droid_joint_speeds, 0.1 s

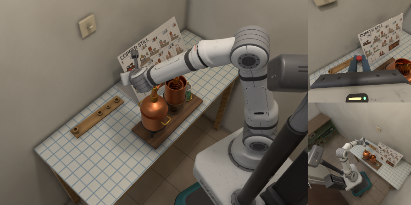R joints -44 14 118 -74 41 -68, 542 268 352, 76 -14 -64, -19 -98 -1, 13. Torso joints 501. Base. Camera -214 616 1258, 51 -31 -80, -52 -85 0

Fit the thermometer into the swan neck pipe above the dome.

[-0.13, -0.55, 0.20, 0.46, 0.28, -0.39, 0.91, 0.000, 0.000, 0.000, 0.00]
